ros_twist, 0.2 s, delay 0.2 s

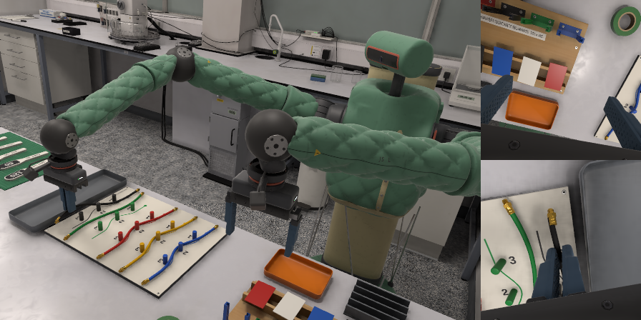R 838 -712 48, 0 0 -100, 0 -100 0, 6. L 889 -138 215, 0 0 -100, 0 -100 0, 110. Camera 1435 51 653, -82 -37 -44, -44 89 8

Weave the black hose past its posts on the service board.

right_twist: {linear: {x: 0.006, y: 0.000, z: -0.069}, angular: {x: -0.02, y: 0.01, z: -0.38}}
right_gripper: {position: 0.000}
left_twist: {linear: {x: -0.002, y: 0.002, z: 0.002}, angular: {x: 0.00, y: 0.00, z: 0.00}}
left_gripper: {position: 0.110}
